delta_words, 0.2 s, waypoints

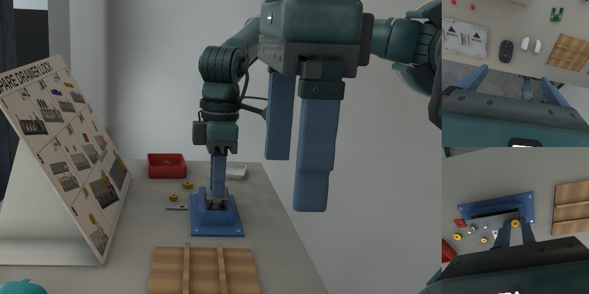R 8 289 848, 1 100 0, 12 -1 -99, 22. L 58 107 371, 0 100 0, -7 0 100, 110. Base. Camera 360, 1 25 97, 100 -5 0

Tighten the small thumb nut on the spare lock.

R right 0 ccw 27 L right 0 B500500500
